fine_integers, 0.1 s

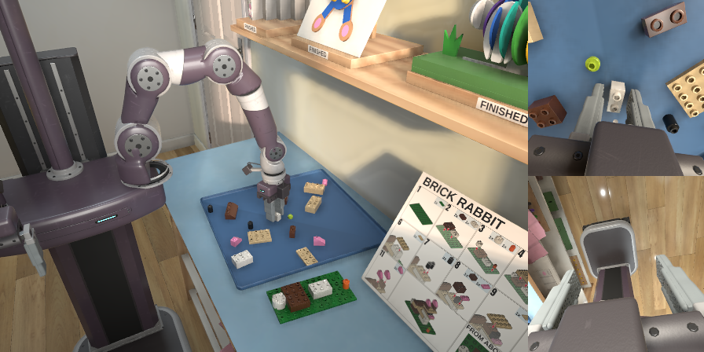R 336 -97 260, 0 0 -100, 0 -100 0, 94. L 114 520 23, 0 0 -100, 38 -92 0, 30. Base. Camera 974 114 742, -78 34 -52, 43 90 -5
33574,-9714,25998,31405,-2,-22,9400,11385,52005,2282,-30793,-6161,51,3045,0,0,0

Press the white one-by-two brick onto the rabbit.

33587,-9687,25996,31412,0,-17,9400,11337,51964,2284,-30792,-6158,48,45,4,-6,1
